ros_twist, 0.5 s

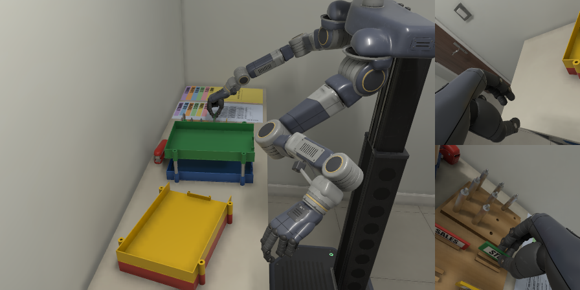R 558 -397 75, 5 0 -100, 100 -2 5, 0, tips 15 39 124, 24 53 126, 6 53 125, -10 40 60, -21 39 54. L 304 598 222, 14 10 -99, -81 -57 -17, 28, tips 15 -25 124, 24 -68 125, 6 -69 125, -10 -40 66, -22 -39 60. Base. Camera 383 1202 868, 9 -85 -52, -99 -10 0

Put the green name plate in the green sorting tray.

right_twist: {linear: {x: -0.042, y: 0.157, z: 0.147}, angular: {x: -0.07, y: 0.00, z: 0.02}}
right_gripper: {position: 0.000}
right_thumb: {thumb_x: 0.000, thumb_y: 0.000, thumb_z: 0.000}
right_index: {index_x: 0.000, index_y: 0.000, index_z: 0.000}
right_middle: {middle_x: 0.000, middle_y: 0.000, middle_z: 0.000}
right_ring: {ring_x: 0.000, ring_y: 0.001, ring_z: -0.002}
right_little: {little_x: -0.001, little_y: 0.002, little_z: -0.004}
left_twist: {linear: {x: 0.000, y: 0.000, z: 0.000}, angular: {x: 0.00, y: 0.00, z: 0.00}}
left_gripper: {position: 0.028}
left_thumb: {thumb_x: 0.000, thumb_y: 0.000, thumb_z: 0.000}
left_index: {index_x: 0.000, index_y: 0.000, index_z: 0.000}
left_middle: {middle_x: 0.000, middle_y: 0.000, middle_z: 0.000}
left_ring: {ring_x: 0.000, ring_y: 0.000, ring_z: 0.000}
left_little: {little_x: 0.000, little_y: 0.000, little_z: 0.000}
cmd_vel: {linear: {x: 0.000, y: 0.000}, angular: {z: 0.000}}
